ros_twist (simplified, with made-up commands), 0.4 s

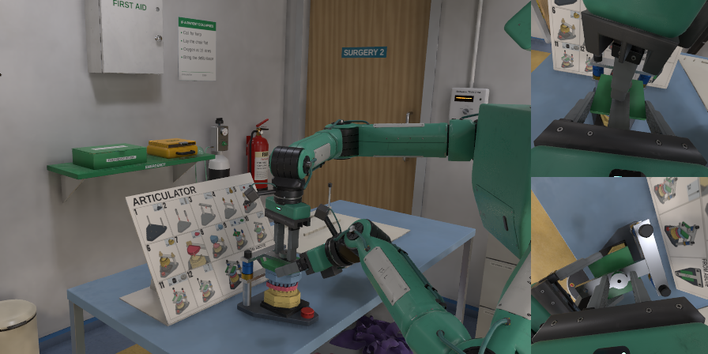R 597 22 148, 1 0 -100, 67 -75 0, 37. L 575 37 121, 71 -49 -50, -57 -82 0, 86. Base. Camera 538 1056 540, 10 -97 -21, -99 -11 3

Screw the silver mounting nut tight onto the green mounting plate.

right_twist: {linear: {x: 0.000, y: 0.001, z: 0.000}, angular: {x: 0.00, y: 0.00, z: 0.01}}
right_gripper: {position: 0.000}
left_twist: {linear: {x: 0.000, y: 0.000, z: 0.000}, angular: {x: 0.00, y: 0.00, z: 0.00}}
left_gripper: {position: 0.076}
cmd_vel: {linear: {x: 0.000, y: 0.000}, angular: {z: 0.000}}
